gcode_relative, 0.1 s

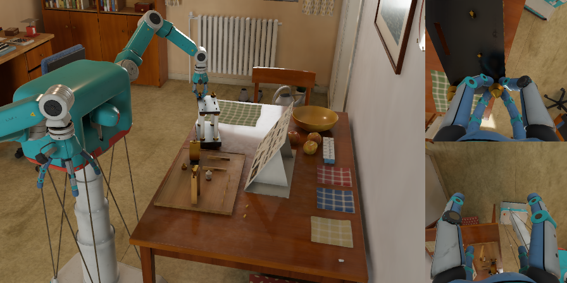R 360 -482 1209, -1 0 -100, -76 65 1, 126, tips 0 -73 123, 72 0 123, 0 72 123, -72 0 123. L 201 701 962, -1 0 -100, -36 -93 0, 18, tips 0 15 121, 15 0 122, 0 -16 121, -16 0 122. Base. Camera 1064 -1227 1847, -33 81 -48, 92 39 2

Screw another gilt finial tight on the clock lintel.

T2 G91 G1 X0.0 Y0.0 Z0.0 A0.0 B0.0 C0.0 S3.0
T2 M100 (ring) 0.9 0.0 0.0
